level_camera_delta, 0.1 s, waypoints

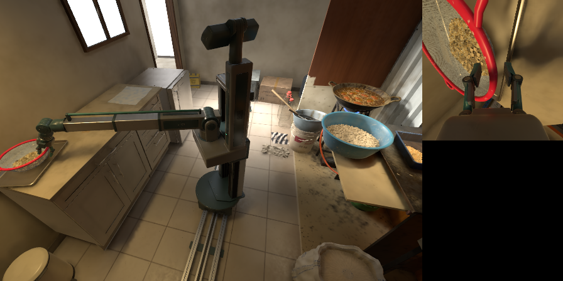R -1070 787 830, -52 85 -7, 85 52 12, 47. Base. Camera 1053, -3 66 75, 100 5 0

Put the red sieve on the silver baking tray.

R501499500499500501508 B500500500
